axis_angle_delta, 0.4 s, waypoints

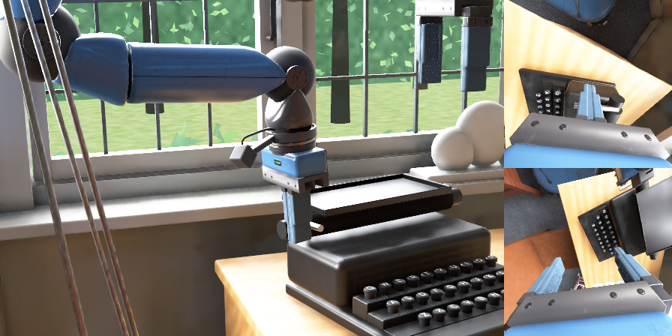R 522 105 1075, 0 0 -100, 0 100 0, 94. L 373 246 853, 8 3 -100, -25 97 1, 0. Camera 55 -724 1169, 24 95 -21, 97 -26 -3

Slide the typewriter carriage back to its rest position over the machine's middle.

right position: -0.1 0.0 0.1
left position: -2.3 -0.6 6.7; gripper: 4.3
